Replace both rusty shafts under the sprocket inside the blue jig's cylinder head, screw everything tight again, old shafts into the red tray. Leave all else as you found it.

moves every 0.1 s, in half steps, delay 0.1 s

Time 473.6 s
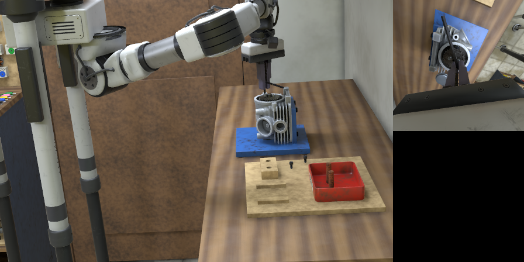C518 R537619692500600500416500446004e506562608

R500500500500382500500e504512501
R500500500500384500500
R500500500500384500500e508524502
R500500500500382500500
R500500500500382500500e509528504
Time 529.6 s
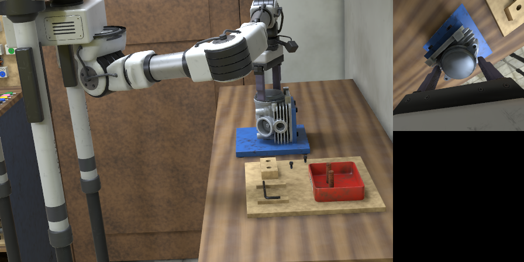C518 R540624691500600499447499415089e510576608

R500500500500500500460
R500500500500500500460
R500500500500500500490
R500500500500500500490
R500500500500500500490
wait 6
R500504500e500494502
R500506500
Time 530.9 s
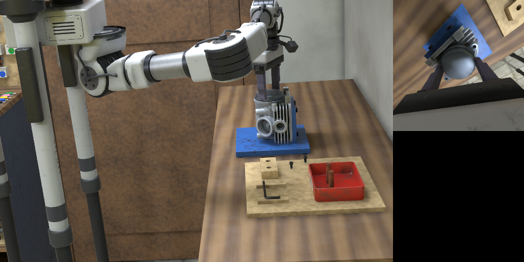C518 R540624691500600499447499415076e510576608

R500512500
R500518500
R500522500
R500526500
R500528500
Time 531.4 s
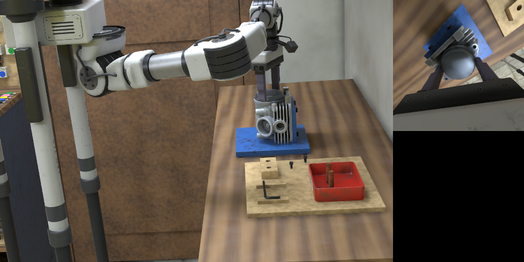C518 R540625691501600499448500415076e510576608

R500528500
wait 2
R500520500
R500512500
R500506500
R500500500
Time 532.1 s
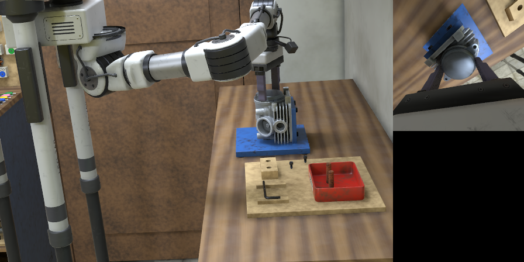C518 R540625691501600499448500415076e510576608

R500498500
R500496500
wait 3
R500494500
R500492500
hold
hold
R500490500500502500520
hold
hold
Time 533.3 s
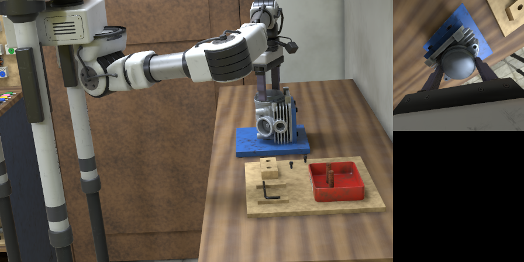C518 R540625691500600500448500415076e510576608

hold
hold
hold
hold
R498496500
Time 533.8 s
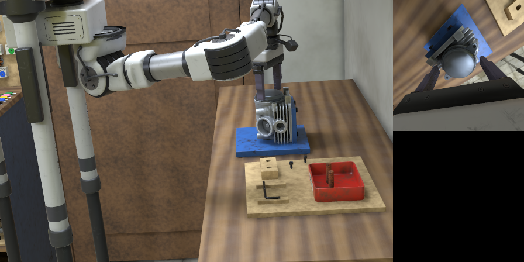C518 R540623691501600500447500415096e510575608

R500488500
R500480500
R500474500
R500472500
R500480500e498484502
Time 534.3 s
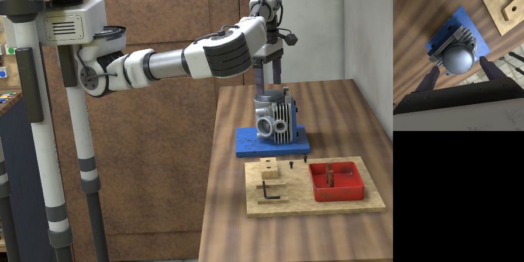C518 R540619691501600500447500415096e509574609

R500492500
hold
R500500500
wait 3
R500504500
hold
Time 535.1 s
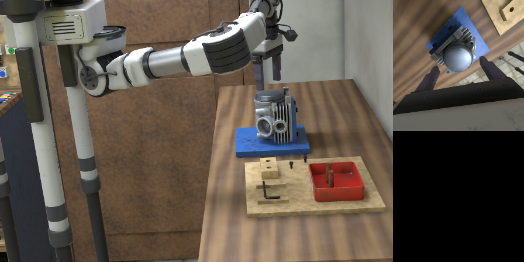C518 R540617691500600500447500415096e509571609

hold
hold
R503496497500488500460
R504492493500474502460
R506490481500462502460
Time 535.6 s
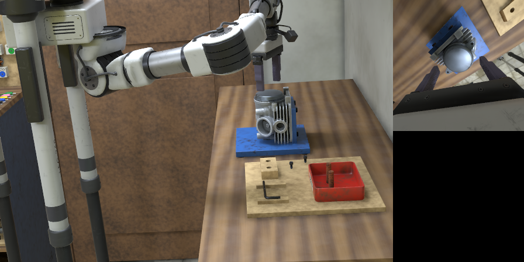C518 R540617691500600500452500412096e509572608

R508490471500452500500e488500481
R512492464500446500460e479480475
R513494458500442500460e477484473
R516496454500440500460e480502471
R517500450500440500460e483514474
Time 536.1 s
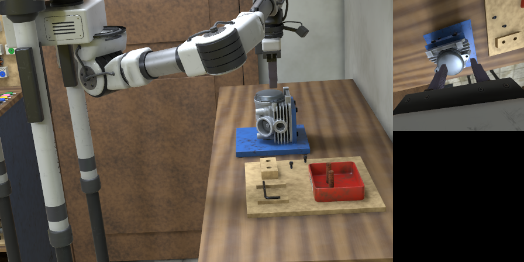C518 R543615683500600500493500400056e505570603

R517502450498440500500e478500471
R517506449498440500500e473486472
R517510449500440500500e475500472
R518514447500442502500e481520473
R520518447500442502500e483528474
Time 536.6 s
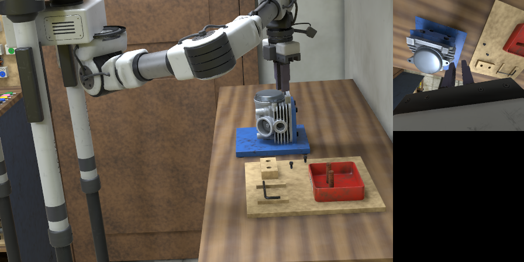C518 R547616668500600500552500415016e498573594

R517520449500440500500e483526476
R517526450500440500500e481528475
R517532450500440500500e482530478
R517542450498440500500e484532480
R516548452498440500500e482532480
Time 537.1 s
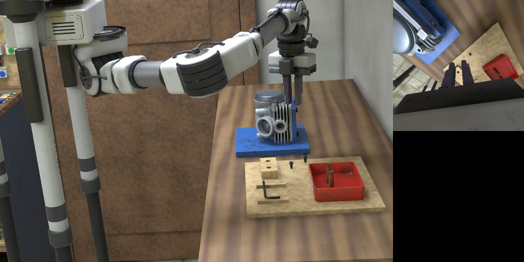C518 R552623654500600500589500455016e493581588

R516560456500442500500e480538479
R512572462500444500500
R510574472500452500500
R508570483500464500500
R504554491500476500500
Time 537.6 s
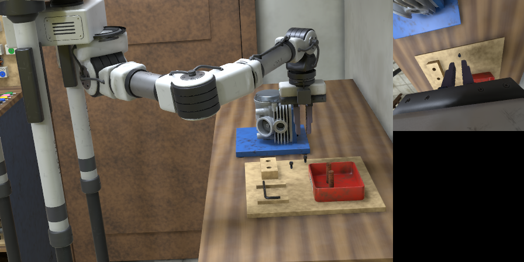C518 R555639644500600500600500500016e490590584

R501534496500486498500e495514497
R500520498e497500497
R500512500498496500500
R500506500
R500500500500500500500
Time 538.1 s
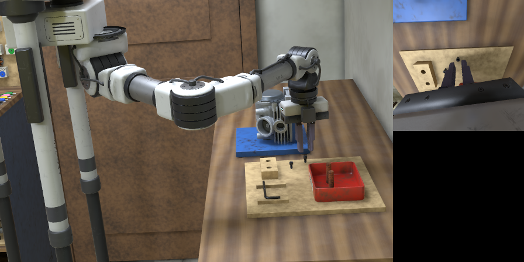C518 R556649643500600500599500513016e489594584

hold
hold
hold
R500508502
R499516504
R499520504
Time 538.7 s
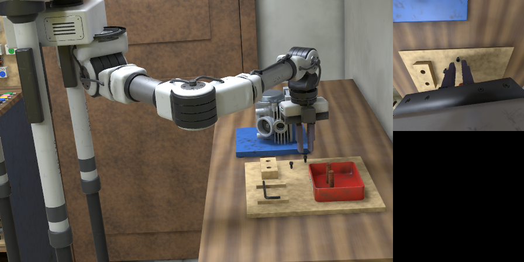C518 R556650643500600500599500513016e489595584

R500518502
R500516500
R500512500
R500506500
R500504500
